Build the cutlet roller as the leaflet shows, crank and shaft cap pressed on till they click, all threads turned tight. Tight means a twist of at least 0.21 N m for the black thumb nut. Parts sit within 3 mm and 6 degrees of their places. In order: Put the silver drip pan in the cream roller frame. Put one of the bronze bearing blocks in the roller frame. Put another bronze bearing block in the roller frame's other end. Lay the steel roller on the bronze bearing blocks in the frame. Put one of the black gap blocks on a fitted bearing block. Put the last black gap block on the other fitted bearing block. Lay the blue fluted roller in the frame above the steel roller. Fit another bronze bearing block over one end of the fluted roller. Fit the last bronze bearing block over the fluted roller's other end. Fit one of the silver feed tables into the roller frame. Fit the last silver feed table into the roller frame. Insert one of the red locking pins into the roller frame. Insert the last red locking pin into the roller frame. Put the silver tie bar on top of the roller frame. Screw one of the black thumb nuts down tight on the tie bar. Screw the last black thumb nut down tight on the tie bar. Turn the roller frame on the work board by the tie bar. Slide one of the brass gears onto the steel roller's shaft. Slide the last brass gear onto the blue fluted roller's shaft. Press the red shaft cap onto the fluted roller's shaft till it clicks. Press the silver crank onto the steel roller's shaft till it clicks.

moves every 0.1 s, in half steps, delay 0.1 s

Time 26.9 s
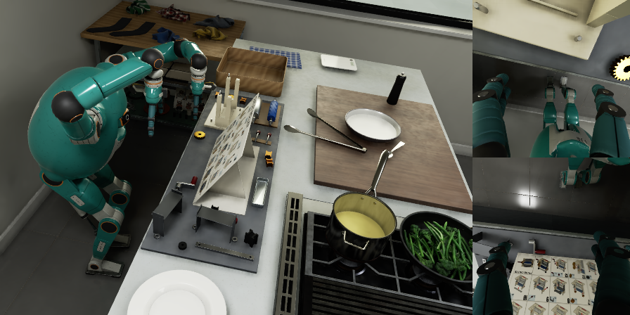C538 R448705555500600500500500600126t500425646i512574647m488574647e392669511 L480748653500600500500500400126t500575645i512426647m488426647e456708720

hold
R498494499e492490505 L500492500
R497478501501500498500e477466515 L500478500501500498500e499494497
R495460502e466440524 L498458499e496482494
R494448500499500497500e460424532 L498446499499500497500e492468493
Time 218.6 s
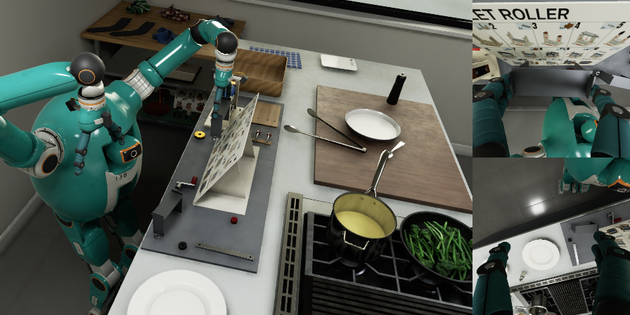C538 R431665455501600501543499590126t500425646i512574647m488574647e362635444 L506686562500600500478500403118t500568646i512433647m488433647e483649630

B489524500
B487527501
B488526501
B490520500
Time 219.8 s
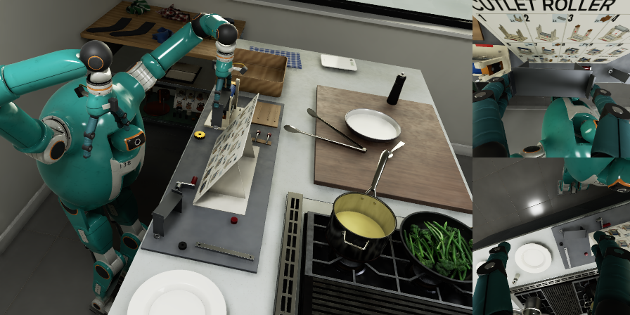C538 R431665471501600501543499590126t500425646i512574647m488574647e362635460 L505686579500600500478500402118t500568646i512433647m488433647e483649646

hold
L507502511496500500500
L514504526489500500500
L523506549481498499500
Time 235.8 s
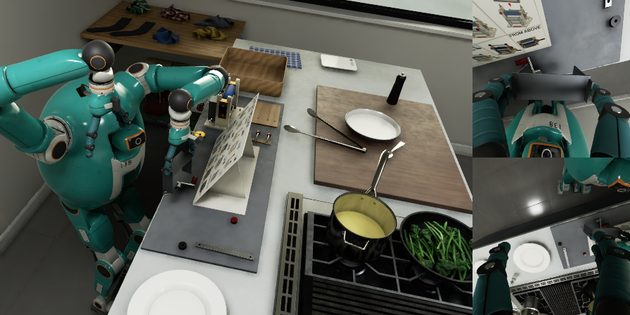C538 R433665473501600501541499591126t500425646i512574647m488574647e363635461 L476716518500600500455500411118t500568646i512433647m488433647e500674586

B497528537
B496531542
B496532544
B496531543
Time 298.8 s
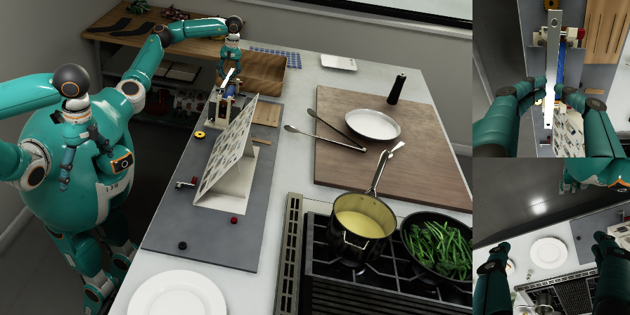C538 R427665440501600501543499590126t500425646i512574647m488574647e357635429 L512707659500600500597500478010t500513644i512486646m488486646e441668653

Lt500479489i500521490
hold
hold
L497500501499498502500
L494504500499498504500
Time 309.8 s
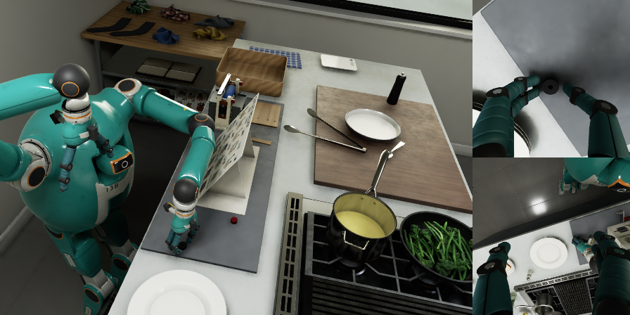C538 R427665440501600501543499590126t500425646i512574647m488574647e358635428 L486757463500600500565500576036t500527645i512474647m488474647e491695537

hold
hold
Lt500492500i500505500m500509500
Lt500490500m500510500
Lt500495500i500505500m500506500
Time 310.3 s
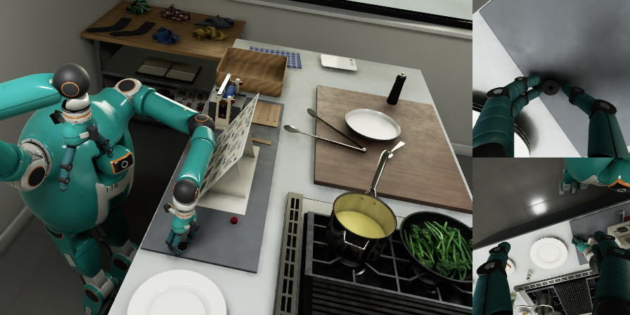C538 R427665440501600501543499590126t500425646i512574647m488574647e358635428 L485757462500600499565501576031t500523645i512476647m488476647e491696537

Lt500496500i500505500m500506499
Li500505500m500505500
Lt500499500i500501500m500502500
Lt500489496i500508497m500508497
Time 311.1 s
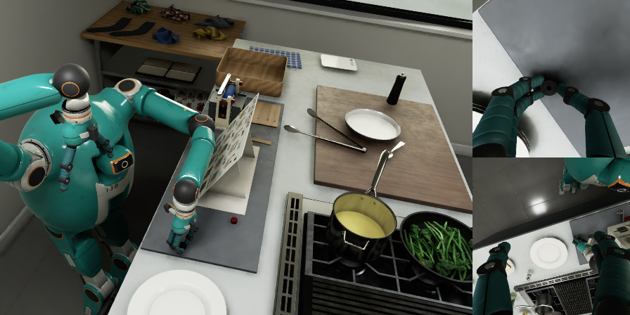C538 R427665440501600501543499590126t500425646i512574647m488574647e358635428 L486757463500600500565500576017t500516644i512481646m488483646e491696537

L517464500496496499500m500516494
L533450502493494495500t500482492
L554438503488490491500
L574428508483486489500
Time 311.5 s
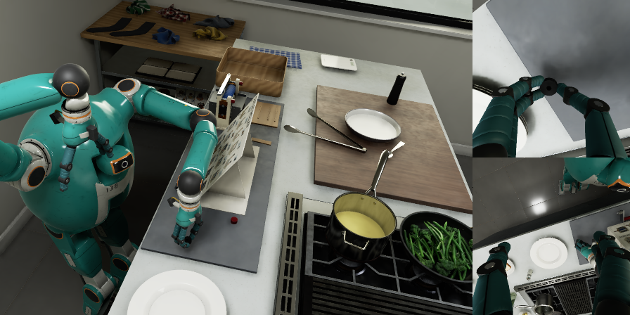C538 R427665440501600501543499590126t500425646i512574647m488574647e358635428 L491749463503600496562502578017t500516644i512481646m488483646e492692539

L589424512481482489500
L597420519480480486500
L597420525480478486500t500483492i500516494m500514495
L596422535482478485500
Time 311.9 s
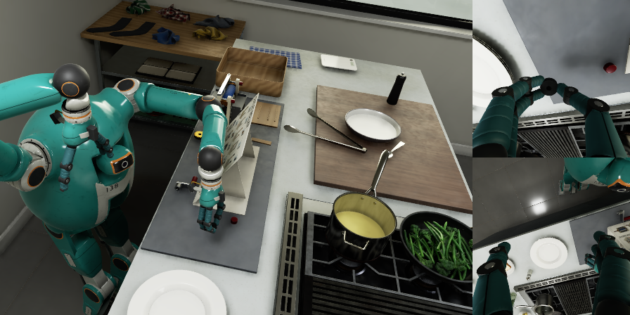C538 R427665440501600501543499590126t500425646i512574647m488574647e358635428 L511732466513598482552509585017t500516644i512482646m488483646e496684548

L595424543484478486500
L593424549484476486500
L589426554484476486500
L586428562484476486500
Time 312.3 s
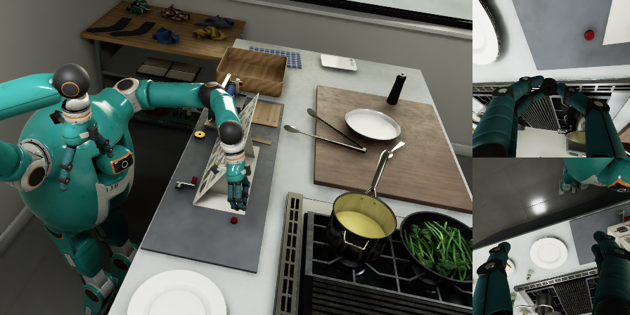C538 R427665440501600501543499590126t500425646i512574647m488574647e358635428 L531715475527593474537515592017t500516644i512482646m488483646e498677560

L581430568486476486500
L577432575488474487500
L575432579488474487500
L570434583487474489500
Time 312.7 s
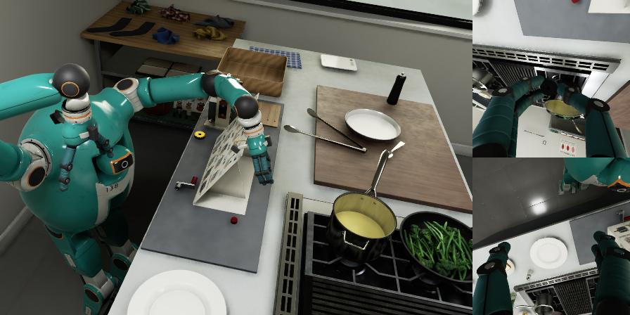C538 R427665440501600501543499590126t500425646i512574647m488574647e358635428 L549699491541586470522522595017t500516644i512482646m488483646e499672572

L565436590487474489500
L561438595490472488500
L555440599490472488500
L550442602489472490500e485480558
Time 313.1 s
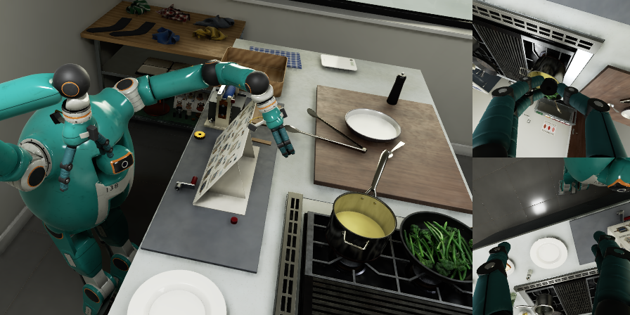C538 R427665440501600501543499590126t500425646i512574647m488574647e358635428 L563685510554579472505530595017t500516644i512482646m488483646e498668585

L546444606489474490500
L541446609489472490500
L536450611491472490500
L529450613490472492500
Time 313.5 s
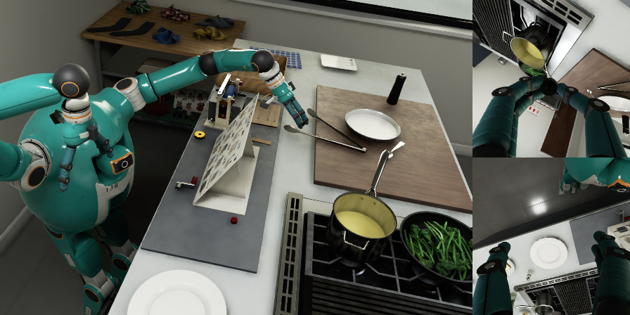C538 R427665440501600501543499590126t500425646i512574647m488574647e358635428 L573673534565573478488539591017t500516644i512482646m488483646e495665598

L523452617490472492500
L518454620490472492500
L513456620490470492500
L508468595491476495500
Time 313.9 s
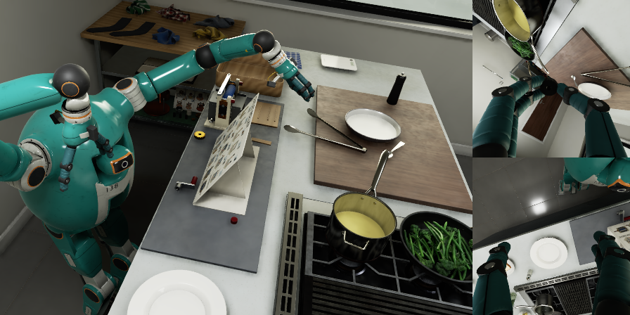C538 R427665440501600501543499590126t500425646i512574647m488574647e358635428 L577663560573567487472547584017t500516644i512482646m488483646e490663609

L503486544
hold
hold
L499500497
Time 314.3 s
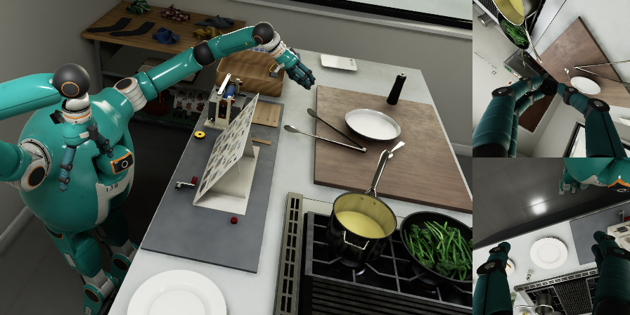C538 R427665440501600501543499590126t500425646i512574647m488574647e358635428 L578660569574566491466550580017t500516644i512482646m488483646e488663614

L499492527499494497500
L499482578495482496500
L496486609496478500500e472494541
L494504615499480508500
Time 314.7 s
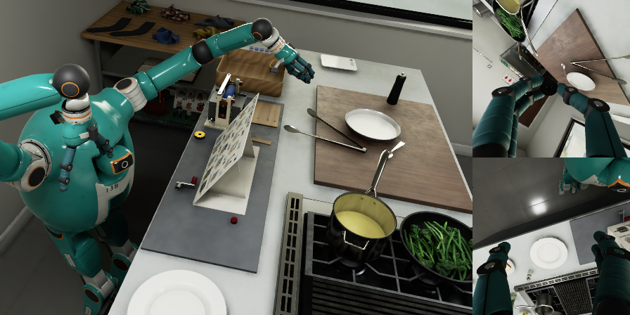C538 R427665440501600501543499590126t500425646i512574647m488574647e358635428 L578658580576565496460552576017t500516644i512482646m488483646e486663617

L490530609503484516500
L487556604506486524500
L482568602509488529500
L472572598508490531500
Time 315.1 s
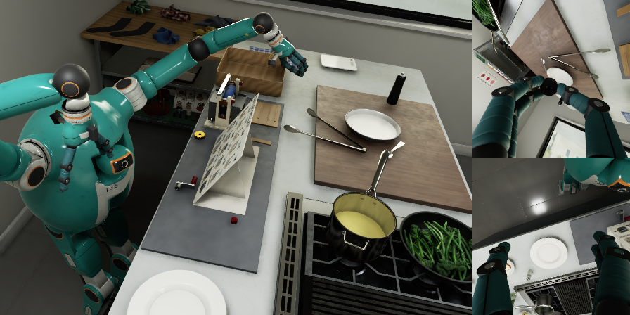C538 R427665440501600501543499590126t500425646i512574647m488574647e358635429 L575666603566574506445543572017t500516644i512482646m488483646e481664625

L463570599505488532500
L458566602501486532500
L453562600499486532500
L444558599498484529500
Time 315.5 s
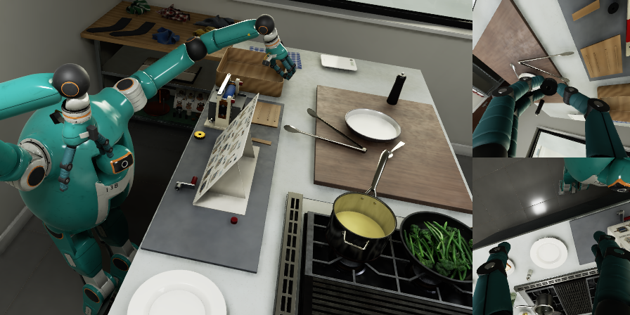C538 R427665440501600501543499590126t500425646i512574647m488574647e358635429 L567681625547588513431527567017t500516644i512482646m488483646e477667631

L438550599496482528500
L432546598495480526500
L424542596491480524500
L419534594489478524500
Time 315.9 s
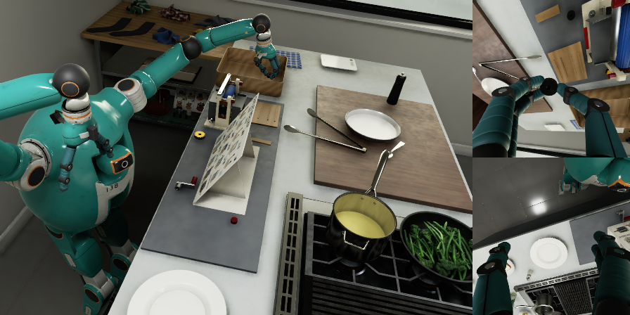C538 R427665440501600501543499590126t500425646i512574647m488574647e358635429 L552693646526595514419514557017t500516644i512482646m488483646e471670638

L414528590490476522500
L408524588489474519500
L406520582487472517500
L406518576486474514500
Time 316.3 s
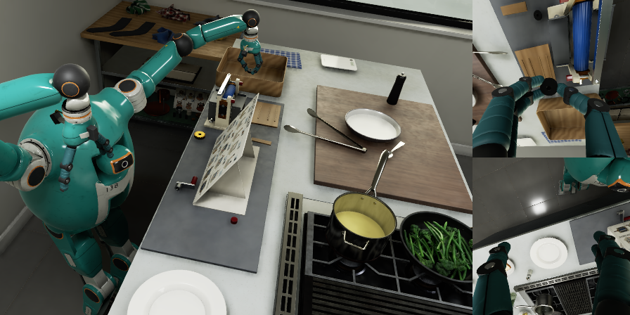C538 R427665440501600501543499590126t500425646i512574647m488574647e358635429 L533699666510599508408505540017t500516644i512482646m488483646e462671645

L416522565489476513500
L433526550490480509500
L457528531493488506500e469510514
L477526517497494503500
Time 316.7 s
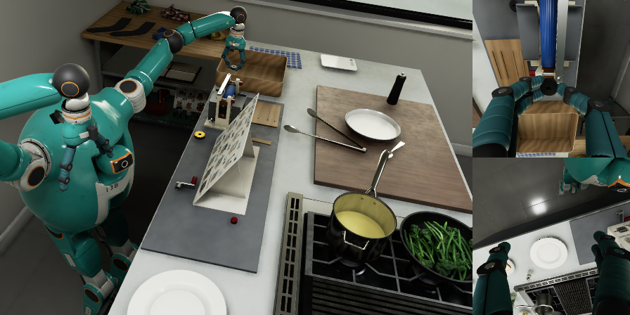C538 R427665440501600501543499590126t500425646i512574647m488574647e358635429 L516704678501600501403501524017t500516644i512482646m488483646e452671650

L492520505
hold
L500502500
hold
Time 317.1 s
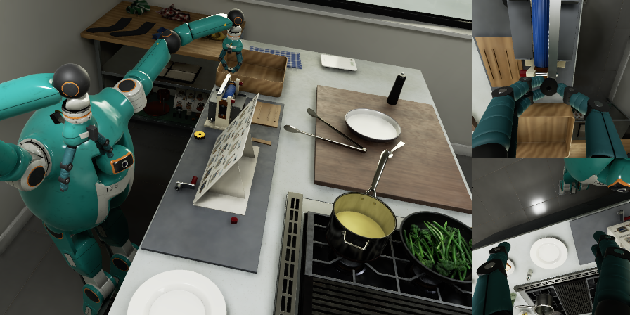C538 R427665440501600501543499590126t500425646i512574647m488574647e358635429 L514708680500600500403500523017t500516644i512482646m488483646e449672652

hold
hold
Lt500484493i500517493
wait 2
L498502499500494500500
L497506501499488497500
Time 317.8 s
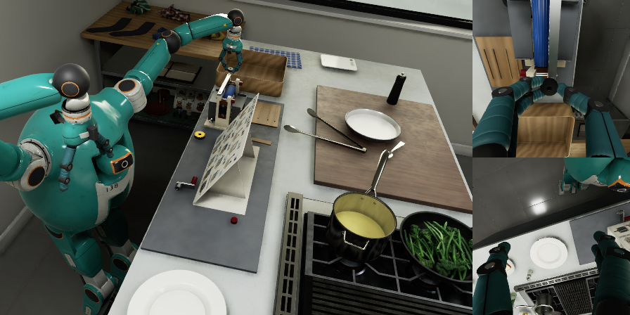C538 R427665440501600501543499590126t500425646i512574647m488574647e358635429 L514708680500600500403500523017t500516644i512482646m488483646e449672652

L496508500500482496500
L494508500500478496500
L494506500499482497500
L496504500499488497500
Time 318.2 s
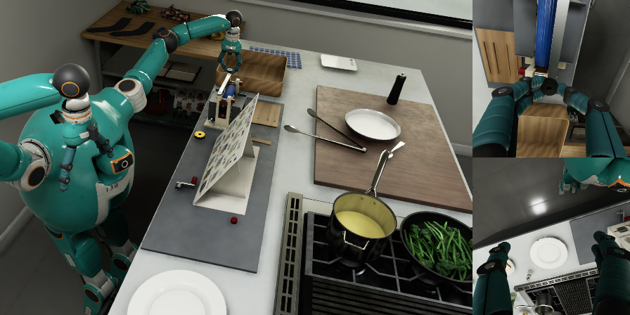C538 R427665440501600501543499590126t500425646i512574647m488574647e358635429 L513709679502600500401502510017t500516644i512482646m488483646e446672653

hold
L500500500500496500500
L500500500500498500500
hold
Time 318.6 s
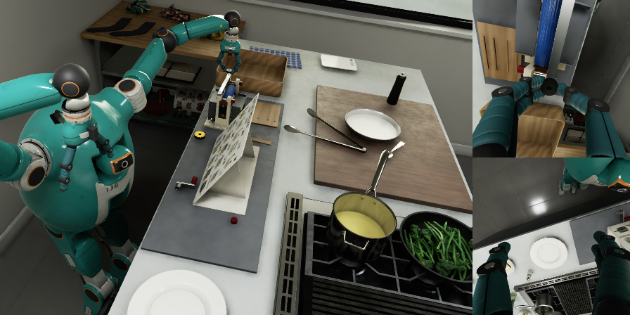C538 R427665440501600501543499590126t500425646i512574647m488574647e358635429 L512710680503600499400503504017t500516644i512482646m488483646e445673654

hold
L502502501
L502504501
L500506500
L500508500
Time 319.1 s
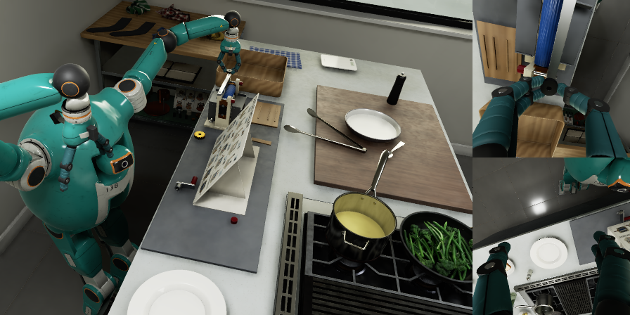C538 R427665440501600501543499590126t500425646i512574647m488574647e358635429 L513710680503600499400503504017t500516644i512482646m488483646e445673654

L500508500
L500508500
L500506500
L500504500
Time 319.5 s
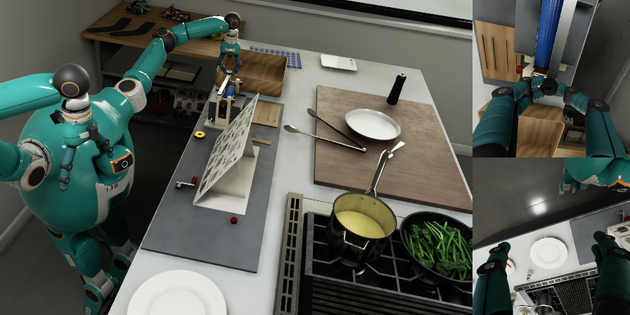C538 R427665440501600501543499590126t500425646i512574647m488574647e358635429 L513712680503600499400503504017t500516644i512482646m488483646e444673654

L500504500
hold
hold
L500502500500516500500
L500502500502538501500
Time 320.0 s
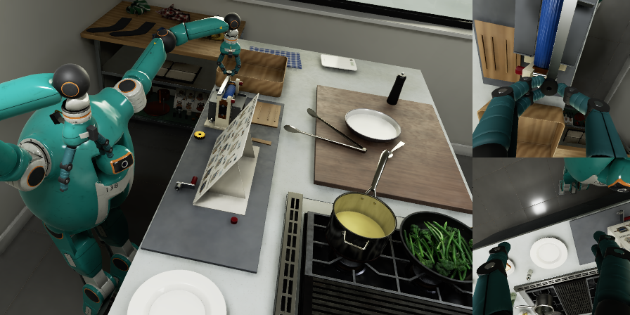C538 R427665440501600501543499590126t500425646i512574647m488574647e358635429 L513712680503600499400503505017t500516644i512482646m488483646e444673654

L500504500502568501500
L500504500502592501500
L501502498502604501500e499506502
L499502497504608501500
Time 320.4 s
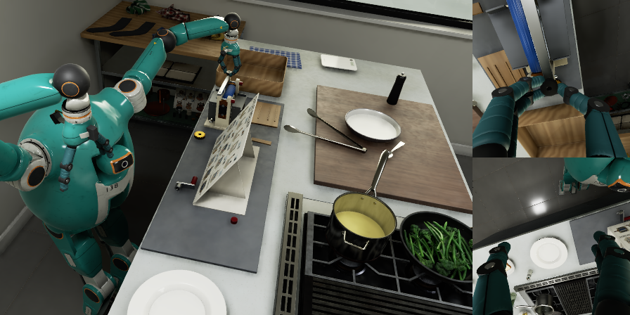C538 R427665440501600501543499590126t500425646i512574647m488574647e358635429 L513712680504600500417503556017t500516644i512482646m488483646e444672654

L499502497504610501500
L497502497504608501500t500482492m500514495
L497502497502608501500
L494502498501608503500e500504500
